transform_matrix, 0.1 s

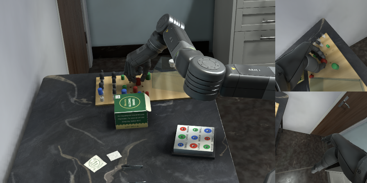R 565 -148 236, 0 0 -100, 100 0 0, 96, tips 15 -12 123, 21 106 124, 4 106 125, -13 107 122, -28 104 102. L 688 240 34, 4 2 -100, -87 -49 -5, 11, tips 15 -32 124, 24 -58 126, 6 -59 125, -10 -40 66, -22 -39 59. Camera 63 1330 796, 42 -73 -55, -88 -47 -5
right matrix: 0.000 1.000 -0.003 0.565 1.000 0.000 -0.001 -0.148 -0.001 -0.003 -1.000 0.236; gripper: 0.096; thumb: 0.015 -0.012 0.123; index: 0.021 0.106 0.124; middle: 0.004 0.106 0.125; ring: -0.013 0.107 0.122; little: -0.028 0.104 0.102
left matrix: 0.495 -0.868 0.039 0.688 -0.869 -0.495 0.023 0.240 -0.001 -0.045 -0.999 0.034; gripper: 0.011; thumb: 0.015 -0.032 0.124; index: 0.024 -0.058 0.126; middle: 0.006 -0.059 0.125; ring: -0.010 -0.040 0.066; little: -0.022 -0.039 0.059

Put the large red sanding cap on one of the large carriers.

right matrix: 0.002 1.000 -0.003 0.565 1.000 -0.002 -0.001 -0.148 -0.001 -0.003 -1.000 0.236
left matrix: 0.487 -0.872 0.039 0.689 -0.873 -0.487 0.023 0.240 -0.001 -0.045 -0.999 0.037; gripper: 0.000; thumb: 0.016 -0.042 0.122; index: 0.023 -0.053 0.124; middle: 0.006 -0.057 0.124; ring: -0.010 -0.040 0.063; little: -0.021 -0.039 0.056
